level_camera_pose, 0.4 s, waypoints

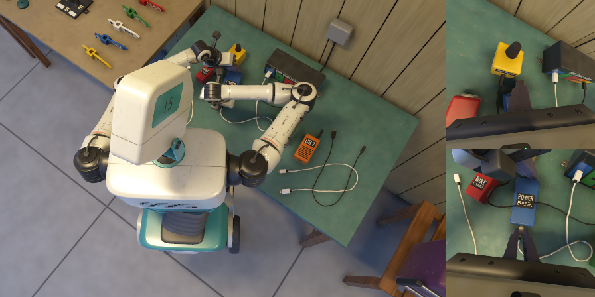R -33 1287 654, 11 94 31, 95 -1 -32, 13. L 34 1290 816, 56 81 20, 82 -50 -29, 0. Base. Camera 2095, -2 94 33, 100 3 0
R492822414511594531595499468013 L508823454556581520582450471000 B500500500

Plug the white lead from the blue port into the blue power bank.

R493822418511594532595500468000 L508823454555581519582451471000
